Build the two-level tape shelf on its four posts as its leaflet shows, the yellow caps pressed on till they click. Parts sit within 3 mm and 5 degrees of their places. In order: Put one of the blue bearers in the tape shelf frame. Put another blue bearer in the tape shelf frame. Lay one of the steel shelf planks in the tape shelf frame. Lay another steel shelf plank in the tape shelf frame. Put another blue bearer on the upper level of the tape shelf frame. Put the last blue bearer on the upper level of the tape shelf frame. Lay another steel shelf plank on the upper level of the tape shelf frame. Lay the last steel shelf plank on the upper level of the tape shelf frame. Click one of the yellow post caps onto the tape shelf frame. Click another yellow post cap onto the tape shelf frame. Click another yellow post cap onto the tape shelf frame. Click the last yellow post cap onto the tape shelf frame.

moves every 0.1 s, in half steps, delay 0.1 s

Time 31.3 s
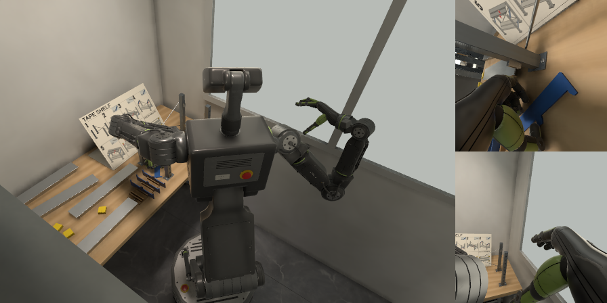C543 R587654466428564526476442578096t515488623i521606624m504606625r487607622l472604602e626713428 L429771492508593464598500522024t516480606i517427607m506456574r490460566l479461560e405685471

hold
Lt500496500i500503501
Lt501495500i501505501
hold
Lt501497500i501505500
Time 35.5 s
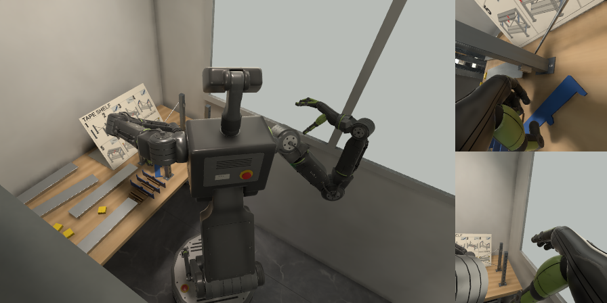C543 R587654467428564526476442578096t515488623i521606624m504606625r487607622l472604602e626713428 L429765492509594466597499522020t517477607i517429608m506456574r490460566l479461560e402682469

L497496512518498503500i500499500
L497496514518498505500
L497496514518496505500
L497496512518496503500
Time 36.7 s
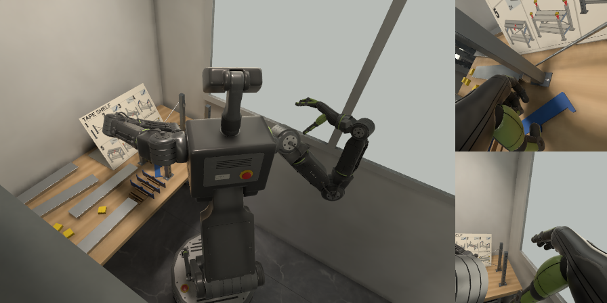C543 R587654467428564526476442578096t515488623i521606624m504606625r487607622l472604602e626713428 L427764499503599490597499526023t516480607i517426608m506456574r490460566l479461560e400681467

L500500498
L500506498
L500510500
L498510500
L498510500502500500500
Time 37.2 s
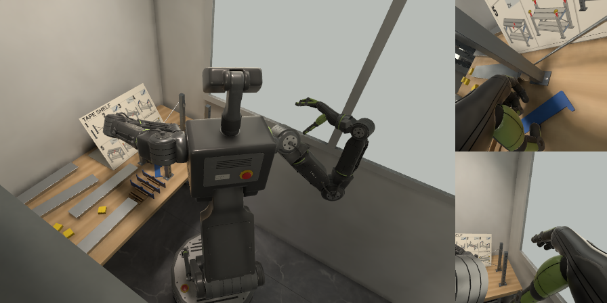C543 R587654466428564526476442578096t515488623i521606624m504606625r487607622l472604602e626713428 L428766499503599490597499526023t516480607i517426608m506456574r490460566l479461560e401682467

L500510500
L500510498
L498510498
L498510500
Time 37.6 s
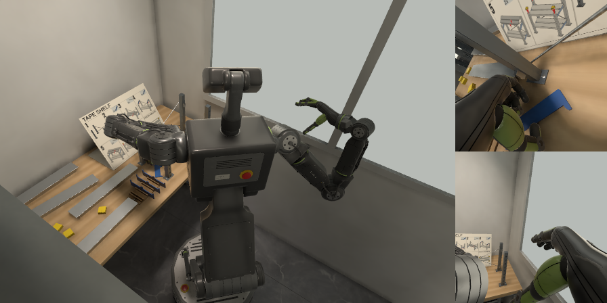C543 R587654467428564526476442578096t515488623i521606624m504606625r487607622l472604602e626713428 L428768499503600491597499526023t516480607i517426608m506456574r490460566l479461560e401684467

L500510500
L500508498
hold
L498500500
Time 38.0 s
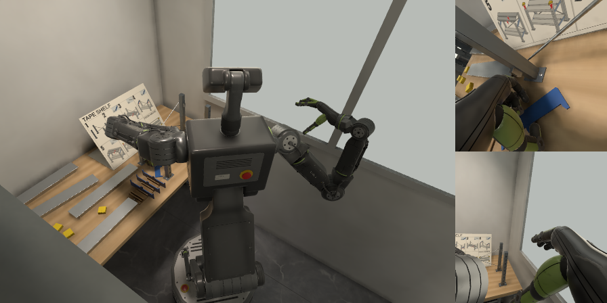C543 R587654467428564526476442578096t515488623i521606624m504606625r487607622l472604602e626713428 L428770499503600491597499526023t516480607i517426608m506456574r490460566l479461560e402685468

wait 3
L500500498
hold
L500502500
hold
L498502498
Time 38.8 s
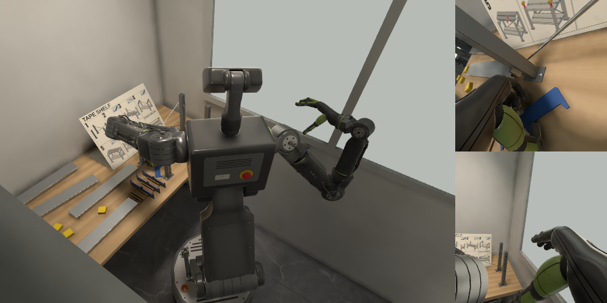C543 R587654467428564526476442578096t515488623i521606624m504606625r487607622l472604602e626713428 L428771499503600491597499526023t516480607i517426608m506456574r490460566l479461560e402685468

L498502498
hold
L500502498
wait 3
Lt501495500i500504501
hold
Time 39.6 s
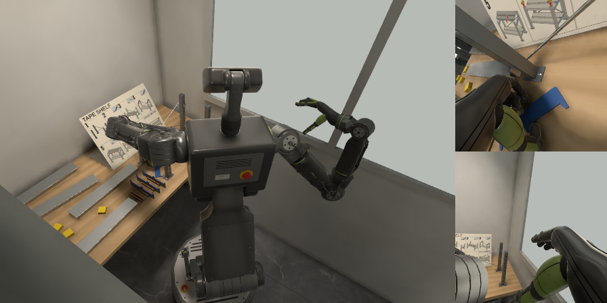C543 R587654467428564526476442578096t515488623i521606624m504606625r487607622l472604602e626713428 L428771499503600491597500526023t516480607i517427607m506456574r490460566l479461560e402685468

Li500504501
Lt500497500i500505501
hold
L500500500t500502500i501505501
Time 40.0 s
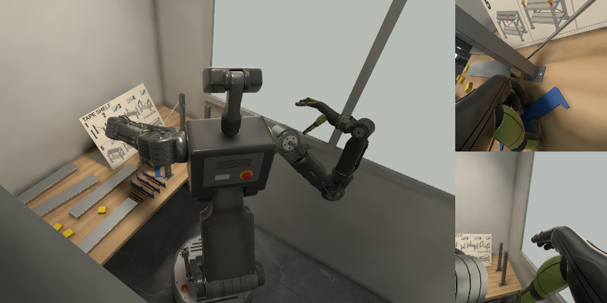C543 R587654466428564526476442578096t515488623i521606624m504606625r487607622l472604602e626713428 L428771499503600491597500526016t517475607i517431607m506456574r490460566l479461560e402685468

Lt500504499i501505500
Li501505500
Lt500499499i500501499
Lt500495499i500502499m500500498r500499498l500500498
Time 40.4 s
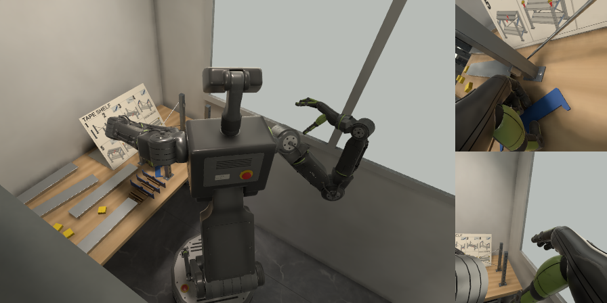C543 R587654466428564526476442578096t515488623i521606624m504606625r487607622l472604602e626713428 L428771499503600491597499526015t517477606i518437607m506456574r490460566l479461560e402685468

Lm500500497r500500497l500500497
Lt500496499i500503499m500500497
L498502500m500500497r500500497l501500497
Lm500500497r500500497
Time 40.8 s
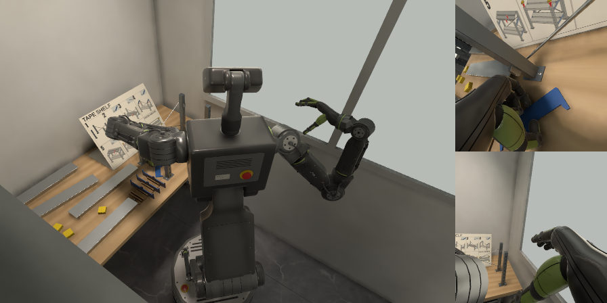C543 R587654466428564526476442578096t515488623i521606624m504606625r487607622l472604602e626713428 L428771499503600491597499526013t517474607i518435608m506456571r490460563l479461557e402685468

Lm500500497l501499498
Lm500500497r500500497l500500498
L498500498
Lm500500497r500499498l500499498
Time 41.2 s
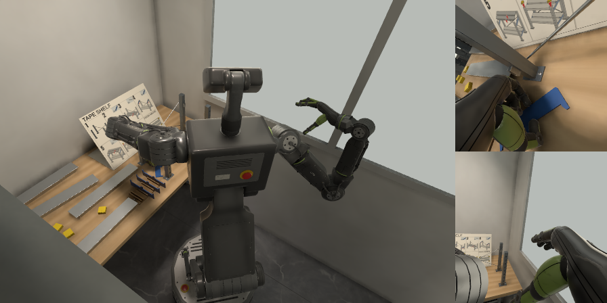C543 R587654466428564526476442578096t515488623i521606624m504606625r487607622l472604602e626713428 L428771499503600491597499526013t517474607i517435608m506456568r490460560l479460555e402685468

hold
L498502500
Lm500499499r500499499l500499499
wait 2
L498500500
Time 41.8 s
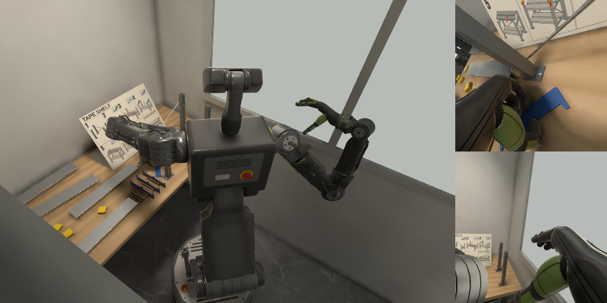C543 R587654466428564526476442578096t515488623i521606624m504606625r487607622l472604602e626713428 L428771499503600491597499526014t517474607i517435608m506455564r490458558l478458552e402685468

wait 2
L498492500
L498486500
L498482500
L498480498
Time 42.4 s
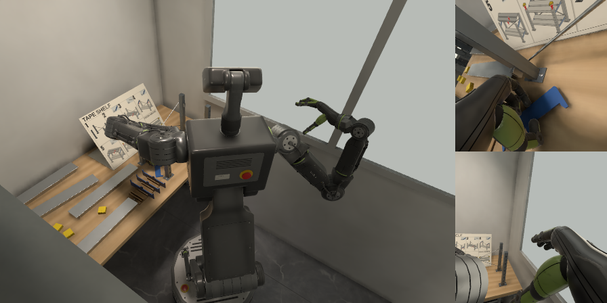C543 R587654467428564526476442578096t515488623i521606624m504606625r487607622l472604602e626713428 L428769499503600491597499526014t517474607i517435608m506455564r490458558l478458552e402685467

L500478500
L500478500
L500480500
L498482498t500497499i500503499r500499499
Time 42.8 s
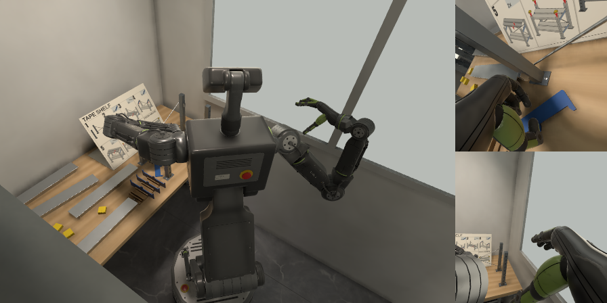C543 R587654467428564526476442578096t515488623i521606624m504606625r487607622l472604602e626713428 L428765499503600491597499526010t517472605i518439606m506455564r490458558l478458552e400683467

L498482500t500497500i500503500
L500486500t500496501i500503501m500501510r500502509l500503508
L500492500t500496502i500503502
Lt500496501i500503501
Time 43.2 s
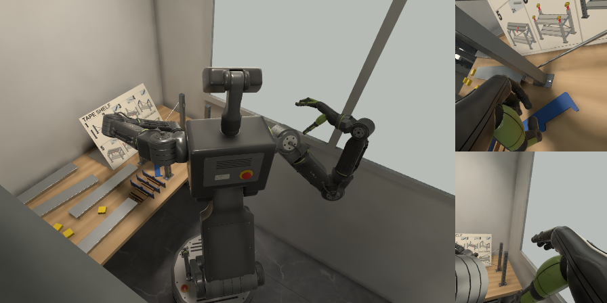C543 R587654467428564526476442578096t515488623i521606624m504606625r487607622l472604602e626713428 L428762499503600491597499526004t517468606i518442607m507457569r490460562l479461556e400681466

Lt500496500i500504500
Lt500496500i500505500
Lt500497500i500505500
Lt500497500i500504500
